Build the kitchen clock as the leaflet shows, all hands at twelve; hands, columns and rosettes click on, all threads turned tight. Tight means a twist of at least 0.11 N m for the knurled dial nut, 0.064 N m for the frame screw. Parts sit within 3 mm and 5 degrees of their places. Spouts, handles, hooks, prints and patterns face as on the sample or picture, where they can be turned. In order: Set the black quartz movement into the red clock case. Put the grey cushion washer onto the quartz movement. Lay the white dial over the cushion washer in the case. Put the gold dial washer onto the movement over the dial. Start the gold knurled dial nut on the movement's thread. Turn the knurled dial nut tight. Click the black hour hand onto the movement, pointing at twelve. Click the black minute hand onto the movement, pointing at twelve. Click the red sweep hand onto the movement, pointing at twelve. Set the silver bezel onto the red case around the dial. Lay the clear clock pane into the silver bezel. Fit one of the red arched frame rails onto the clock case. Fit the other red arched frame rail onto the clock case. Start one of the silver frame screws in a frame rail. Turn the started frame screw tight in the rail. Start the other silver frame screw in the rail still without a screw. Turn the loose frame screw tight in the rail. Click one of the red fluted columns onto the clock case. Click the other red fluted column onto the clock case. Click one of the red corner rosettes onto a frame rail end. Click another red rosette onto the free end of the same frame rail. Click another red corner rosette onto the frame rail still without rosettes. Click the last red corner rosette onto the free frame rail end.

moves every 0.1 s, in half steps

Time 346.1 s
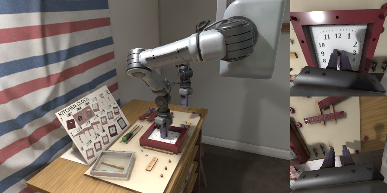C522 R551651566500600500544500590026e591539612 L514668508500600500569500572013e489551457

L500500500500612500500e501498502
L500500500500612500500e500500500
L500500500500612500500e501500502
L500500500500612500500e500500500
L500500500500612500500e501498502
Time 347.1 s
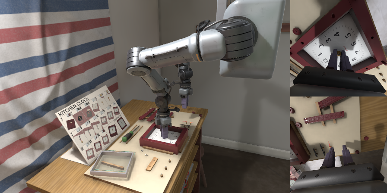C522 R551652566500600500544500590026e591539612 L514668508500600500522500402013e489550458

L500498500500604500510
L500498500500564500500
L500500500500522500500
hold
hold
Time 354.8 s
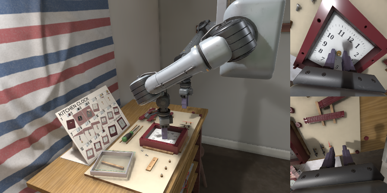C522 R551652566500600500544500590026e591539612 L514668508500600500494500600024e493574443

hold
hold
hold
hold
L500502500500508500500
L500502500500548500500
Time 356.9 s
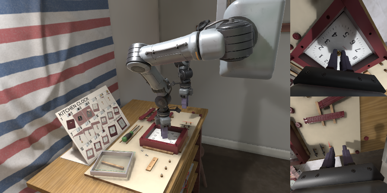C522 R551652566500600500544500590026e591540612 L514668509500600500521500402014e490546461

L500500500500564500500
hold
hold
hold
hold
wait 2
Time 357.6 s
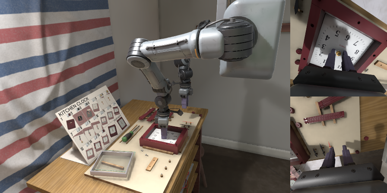C522 R551652566500600500544500590026e591540612 L514668509500600500483500402024e491544463

L500500500500450500500
L500500500500402500500
L499502498500386500500
L500502500500384500500
L500500500500384500500
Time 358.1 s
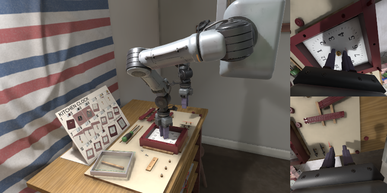C522 R551652566500600500544500590026e591540612 L514668508500600500560500420024e489552456

L500500500500384500500
L500500500500384500500
L500500500500384500500
L500500500498384501500
L500500500498384501500
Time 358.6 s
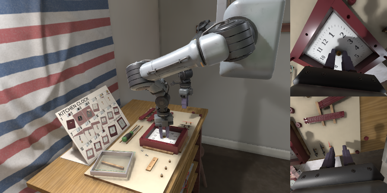C522 R551652566500600500544500590026e591540612 L514668508500600500598500519024e490563449

L501500502501384502500
L500502500501384502500
L500502500500384500500
L500500500500384500500
L500500500500384500500
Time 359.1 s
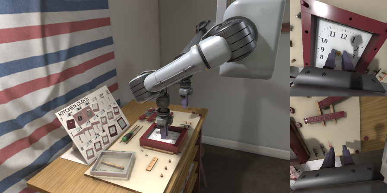C522 R551652566500600500544500590026e591540612 L514668508500600500526500597024e493573443

L500500500500384500500e506510495
L500500500500384500500e503502501
L499498503500384500500e501500502
L500502500500384500500e499498503
L500500500500382500500e501502502
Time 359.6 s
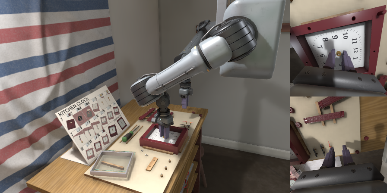C522 R551652566500600500544500590026e591539612 L513668509500600500424500565024e494575442

L500500500500384500500e501500502
L500500500500384500500e499496503
L498498501500384500500e501502502
L500500500500384500500e501502502
L502500499500382500500e504508498
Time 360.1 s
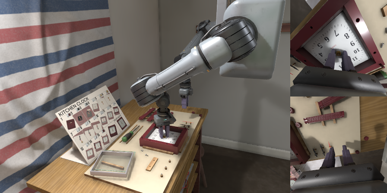C522 R551652566500600500544500590026e591540612 L513668509500600500404500471024e494575442

L500500500500390500476
L499502498500434500500
L500500500500478500500
hold
hold
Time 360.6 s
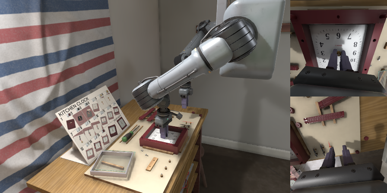C522 R551652566500600500544500590026e591540612 L513668509500600500441500419014e495578441

hold
L500500500500510500500
L500498500500550500500e484470514
L500498500500594500500e477450522
L498500501500612500500
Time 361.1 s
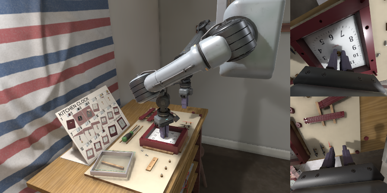C522 R551652566500600500544500590026e591539612 L513668509500600500410500457014e493572444

L500500500500614500500
L500500500500616500500e488464521
L500500500500618500500
L500498500500616500500
L500498500500616500500
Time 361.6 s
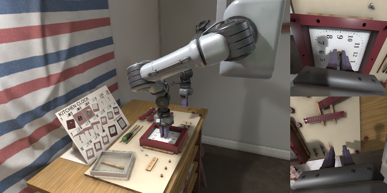C522 R551652566500600500544500590026e591539612 L514668509500600500421500562014e490563449

L500500500500616500500
L500500500498618501500
L500500500498618501500
L500500500500618500500
L498500501500618500500e501456530
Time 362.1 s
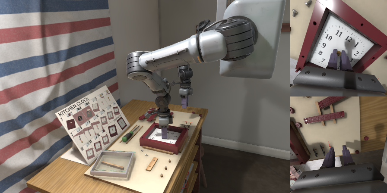C522 R551652566500600500544500590026e591539612 L514668509500600500521500598014e489554455

L498500501500618500500
L497498499500620500500e505468524
L499498498500620500500e502488510
L499500498500620500500e500500500
L499500498500620500500e499502498
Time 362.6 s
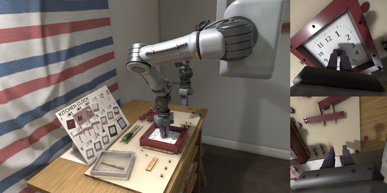C522 R551652566500600500544500590026e591539612 L514668509500600500597500524014e490548460

L499500498498620501500e501506497
L499500498498620501500e502498504
L497500499500620500500e501490506
L499500498500622500500e501498502
L497500499500620500500e499500498
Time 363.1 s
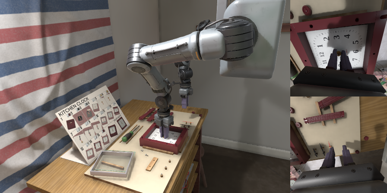C522 R551651566500600500544500590026e591539612 L514668508500600500565500424015e490548460

L498500501500622500500
L500500500500622500500
L500498500500612500510
L500498500500570500500
L500500500500528500500
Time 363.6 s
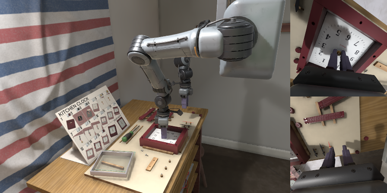C522 R551652566500600500544500590026e591540612 L513668509500600500485500401014e492541466

L502500499
hold
hold
hold
hold
R499500489 L500484500
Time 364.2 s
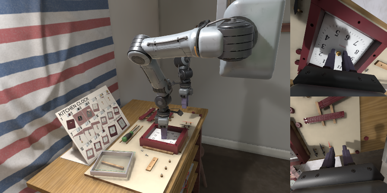C522 R551652566500600500544500590026e591539612 L514668508500600500482500402024e492541466

R499500474 L499466498500496500500
R496500449 L489444490500486500500
R495500427 L480430481500474500496
R493502404 L464442464498454501500e464468437
R495504394 L452464449499434498500e457506412
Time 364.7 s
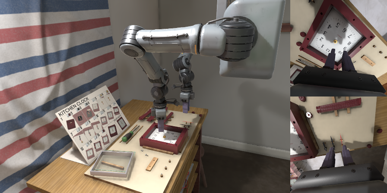C522 R550652547500600500544500590026e578544607 L508653503500600500510500401024e486531457

R494518401 L443484438499420498500e459522398
R497534422 L437496434500414500500e468536392
R499550450 L435500435501412502500e476530396
R500560471 L436504433500412500500e485520406
R500548487 L437500434500412500500
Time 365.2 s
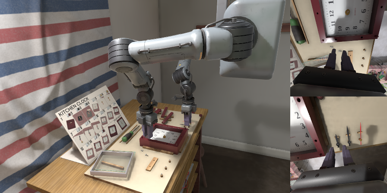C522 R549664531500600500544500590026e563556594 L490652484500600500581500441020e478538429

R498530496 L434500433500412500500
R499514503 L434502433500412500500
R501504502 L437500434500412500500
L437500434500412500500
L436500433500412500500
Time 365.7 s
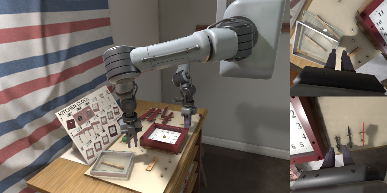C522 R549667531500600500544500590026e563558593 L472652466500600500597500523020e478540407

L434500433498410501500
L434500433498412501500e511502453
L437500434500412500500e511500457
L437500434501414502500
L442500441501422502500
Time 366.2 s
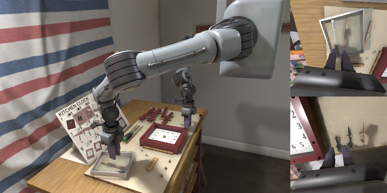C522 R549667531500600500544500590026e563558593 L454652447500600500547500588020e482542393

L451500450500432500500
L466500465500452500500
L479500479498472501500
L491500491498486501500
L497500499
